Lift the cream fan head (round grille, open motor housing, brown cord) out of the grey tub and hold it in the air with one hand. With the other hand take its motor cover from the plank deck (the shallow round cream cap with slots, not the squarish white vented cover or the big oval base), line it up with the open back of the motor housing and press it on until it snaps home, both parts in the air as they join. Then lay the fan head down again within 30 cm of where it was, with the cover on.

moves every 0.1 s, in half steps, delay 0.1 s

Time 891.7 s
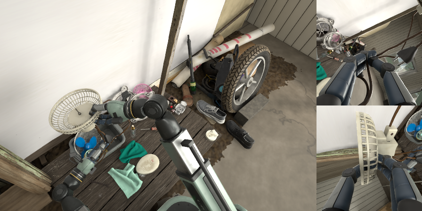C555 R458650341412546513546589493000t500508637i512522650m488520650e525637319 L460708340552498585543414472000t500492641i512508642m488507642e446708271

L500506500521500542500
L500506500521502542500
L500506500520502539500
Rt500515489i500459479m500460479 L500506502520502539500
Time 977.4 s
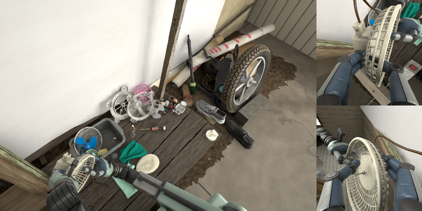C555 R443705315440421490448529580042t500470645i512529647m488529647e500744310 L433692299465583543585548477000t500508644i512495647m488495645e468654257

hold
hold
hold
hold
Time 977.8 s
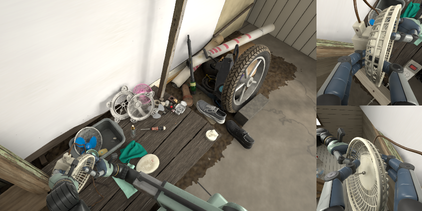C555 R443705315440421490448529580042t500470645i512529647m488529647e500744310 L433692299465583543585548477000t500508644i512495647m488495645e468654257

Rt500496500i500503500m500503500
Rt500491500i500509500m500509500
Rt500491500
hold
hold
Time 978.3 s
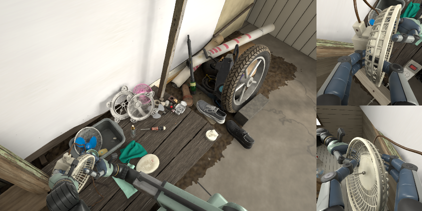C555 R443705315440421490448529580059t500461645i512537647m488537647e500744310 L433692299465583543585548477000t500508644i512495647m488495645e468654257

hold
Li500526484m500526483
R505498505
R510498510
R522500521
R530500531
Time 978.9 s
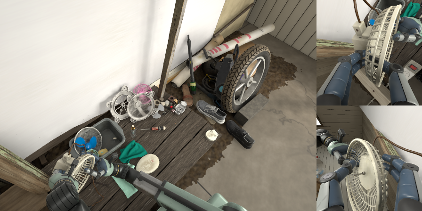C555 R444705317440421490448529580060t500461645i512538647m488538647e501744311 L433692299465583543585548477000t500508644i512495647m488495645e468654257

R538500540
R545500545
R557498546
R567496546
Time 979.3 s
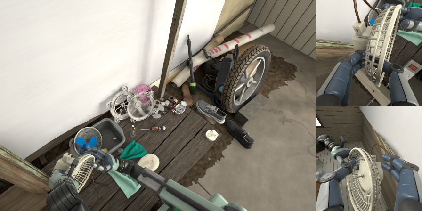C555 R452706324440421490448529580060t500461645i512538647m488538647e508744317 L433692299465583543585548477000t500508644i512495647m488495645e468654257

R580492545
R587488543
R578488534
R560490524
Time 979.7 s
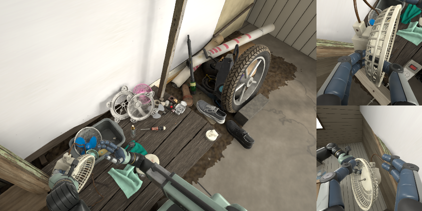C555 R466705332440421490448529580060t500461645i512538647m488538647e520742322 L433692299465583543585548477000t500508644i512495647m488495645e468654257

R534494514
R515496506
hold
hold
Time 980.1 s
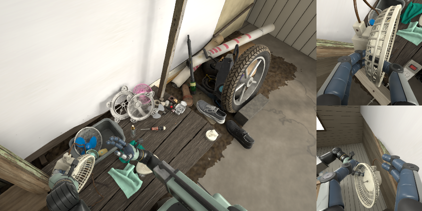C555 R472704334440421490448529580060t500461645i512538647m488538647e524742324 L433692299465583543585548477000t500508644i512495647m488495645e468654257

hold
Rt500496501i500504501m500504501
Rt500485503i500514502m500514502
Rt500477503i500522502m500522502
Rt500470499i500529499m500529499
Ri500522498m500522498
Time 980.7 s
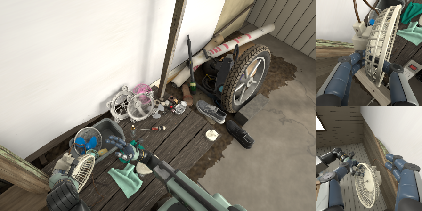C555 R472704334440421490448529580096t500442649i512555649m488555649e524742324 L433692299465583543585548477000t500508644i512495647m488495645e468654257

Rt500488497i500514498m500514498
hold
Rt500498499 Lt500469479i500527483m500526484
R502498500t500502500i500497500m500497500
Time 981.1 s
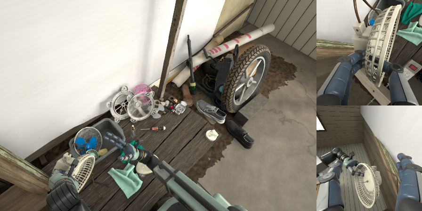C555 R472704334440421490448529580126t500426646i512574647m488574647e524742324 L433692299465583543585548477000t500508644i512495646m488495645e468654257

R507500504502500499500t500512500i500488500m500488500
R517506508507502496500t500512500
R531514515513504489500t500510499i500490499m500490499
R546520523518504484500t500507499i500490499m500490499
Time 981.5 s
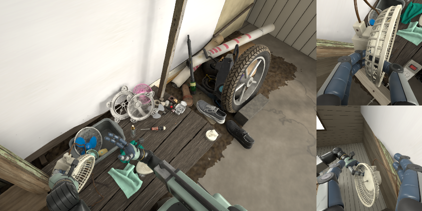C555 R474705335439422488449528581109t500437646i512562647m488563647e527742326 L433692299465583543585548477000t500508644i512495646m488495645e468654257

R563528531523506479500t500505500i500489500m500489500 L500494500500504500500
R573532537528508476500t500505500i500488500m500489500 L500494500500508502500
R579536541533510475500t500506500i500488498m500488498 L498494501500514502500
R581536541533508473500t500508500i500488494m500489494 L495492503500518502500
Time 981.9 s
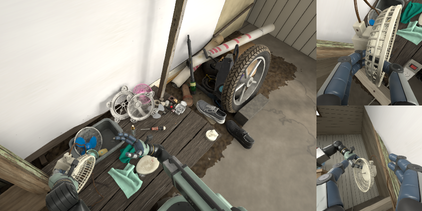C555 R485710340428433480456522587089t500444646i512549647m488550647e542740334 L433692299466583544584548474000t500508644i512495646m488495645e468654257

R583536542533508473500t500508500i500487488m500488489 L491492502497526503500
R583536542533508473500t500509498i500488486m500487486 L491492504495534503500
R583536542531508472500t500509495i500490490m500489490 L489492504495538503500
R581534541531508470500t500509491i500490495m500490494 L489486504495540503500
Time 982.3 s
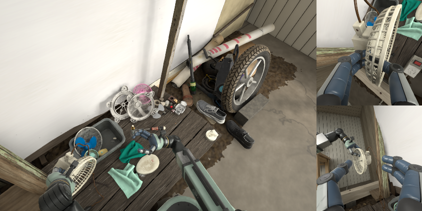C555 R499718348417451473464510593061t500454645i512532633m488532634e559737344 L431691300472584546577548459000t500508644i512495646m488495645e462652256

R581534541531506470500t500510488i500491498m500491498 L489486504495542505500
R581534541531506470500t500511489i500488500m500488500 L488488506495542505500
R581532539531506470500t500509493i500495500m500495500 L490492506497542505500
R581532539530506470500t500507497i500495500m500495500 L490494506499542504500m500525485
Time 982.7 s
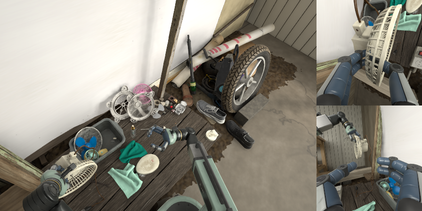C555 R514725355409473469469498595035t500468631i512520631m488521631e574732351 L429690301482585549562548438000t500508644i512495646m488495645e455650257

R581532539530506470500t500506499i500497500m500497500 L490494506501542504500
R581534541530506468500t500505500 L490496508501542506500
R579534541530506468500t500507500 L492496508503542507500
R579534541528504467500t500506500 L494498509504544507500
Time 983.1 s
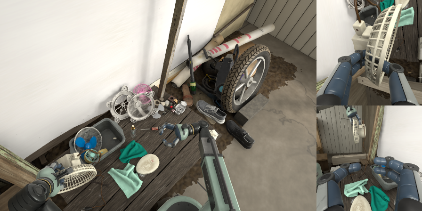C555 R528732362405497470471486595025t500475630i512517631m488517631e588726357 L428690303492585552542550424000t500508644i512495646m488495645e449650257

R579534539526504467500t500505500 L492500506507542506500
R581534539527502465500t500501499i500499499m500498499 L492500506507542506500
R581536539527502465500t500504498i500496498m500496498 L494500509507542506500
R581536539527502465500t500501499i500499499m500499499 L494502509506542508500
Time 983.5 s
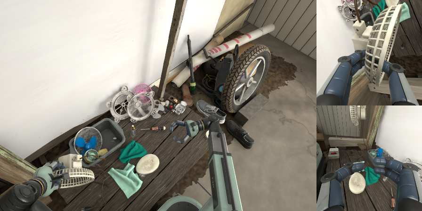C555 R543739370406522474469476592019t500481629i512516630m488516630e599720362 L427691304503584555518553418000t500508644i512495646m488495645e442651258

R579538539527502465500t500501501i500501501m500501501 L494506509508540508500
R579538539525502463500 L496508509510540509500
R581540541523502462500 L499510512515540507500
R581540541523500462500m500501500 L499512512517540508500
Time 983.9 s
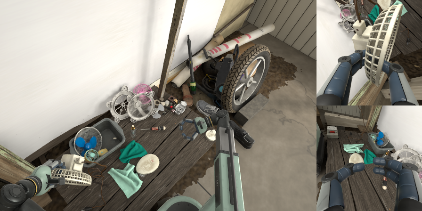C555 R558747377413545480464469588017t500482629i512516631m488516631e607715365 L426693306513581557494558419000t500508644i512495646m488495645e436654259

R581542541521498462500 L499514512517538508500
R579544541520498459500 L499516512516538510500
R581544541518498459500 L499518512516538510500
R581546541518500459500 L501518515518538510500
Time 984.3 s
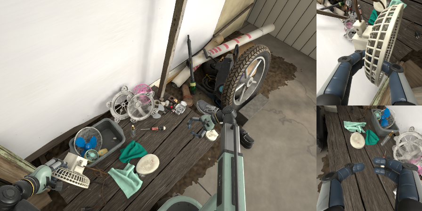C555 R573756385427567487456468584017t500482630i512516631m488516631e612712369 L427696309522577560471564429000t500508644i512495646m488495646e431659259

R581548541518498459500 L503522515520536511500
R579550541516498458500 L504526517522536511500
R581554541514496458500 L504534517522534511500
R581558541512496458500 L506538518524532512500
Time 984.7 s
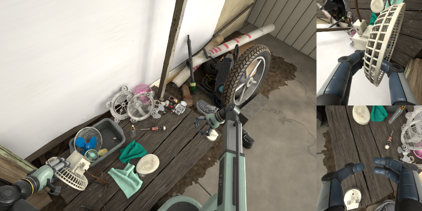C555 R588765392446584494447472580017t500482630i512516631m488517631e615712373 L427701312531571563452569446000t500508644i512495646m488494646e428666261

R581564541510496457500 L508540520526532512500
R581570541508496457500 L510542521528532513500
R580574543506496456500 L510542521526530512500
R580574543506494456500 L508542520526528512500
